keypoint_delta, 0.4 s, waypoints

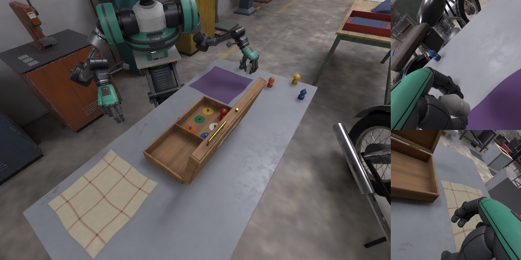R -356 533 566, 4 100 -8, 34 -9 -94, 50, tips 15 14 124, 24 80 125, 6 80 125, -10 40 66, -22 39 60. L 296 600 989, 7 100 -7, -68 10 73, 24, tips 14 -24 124, 24 -63 125, 6 -63 125, -10 -41 57, -22 -41 51. Base. Camera 681, -4 75 66, 100 5 0

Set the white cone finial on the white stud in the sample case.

R500500500498500504502500496t500500500i500500500m500500500r500500500l500500500 L435484422510499488482502503t501483495i499509498m500507497r500499499l500500500 B500500500
